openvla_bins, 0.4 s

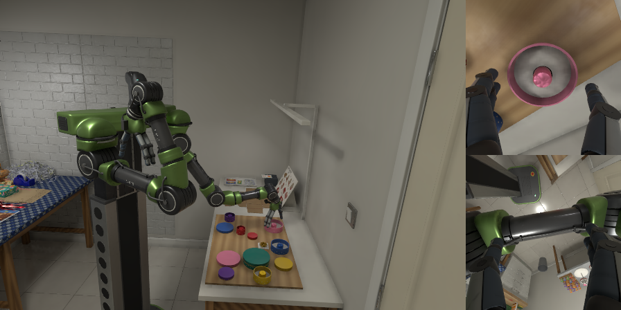R -341 6 977, -5 96 27, 85 18 -49, 126, tips 0 -75 146, 12 74 147, -12 74 147. L 266 425 1792, -4 96 27, 72 -16 68, 126, tips 0 78 144, 12 -77 145, -12 -77 145. Base. Camera 1742, 4 -96 -27

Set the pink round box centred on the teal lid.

128 128 128 128 128 128 255 128 128 128 128 128 128 128 128 128 128 139 131 128 128 128 251 128 124 129 128 133 129 128 131 129 128 128 128
